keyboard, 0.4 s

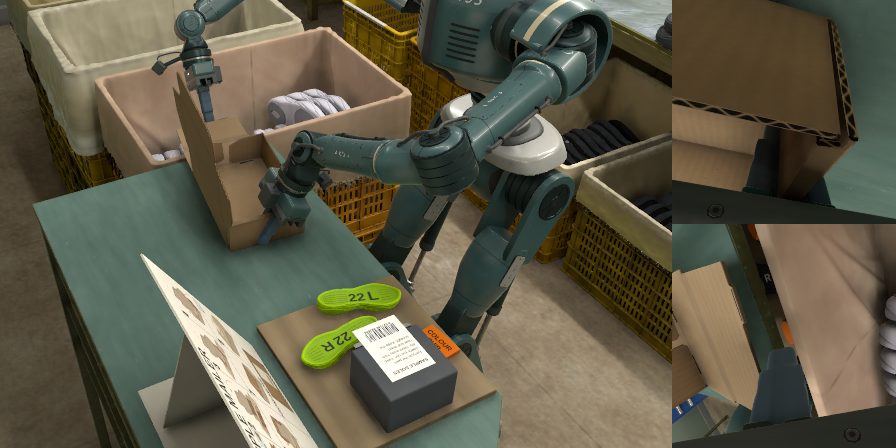R -263 916 1511, 21 83 -52, -33 56 76, 0. L -120 944 1147, -46 89 -7, 42 15 -89, 9. Base. Camera 966, 1 62 78, 100 -2 0

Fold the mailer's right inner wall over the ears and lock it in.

R> d15 r19 s38 i3 j1 z17 L> a1 w1 k4 l2 x9
